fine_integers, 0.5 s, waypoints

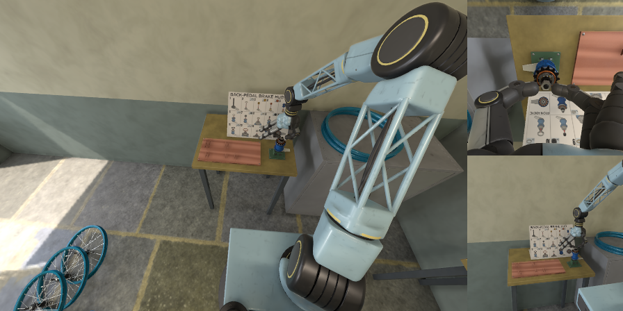R 715 -14 145, 0 0 -100, 7 100 0, 21, tips 0 -23 158, 30 124 157, 0 21 160, -30 125 157. Camera 14 209 868, 61 5 -79, 8 -100 0
71470,-1385,14464,1020,31353,5,2099,0,-2305,15769,3034,12438,15714,0,2124,15960,-3034,12462,15682

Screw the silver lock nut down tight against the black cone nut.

71420,-1455,14452,-6072,30782,-2,2104,0,-2305,15783,3034,12492,15695,0,2138,15952,-3034,12413,15734
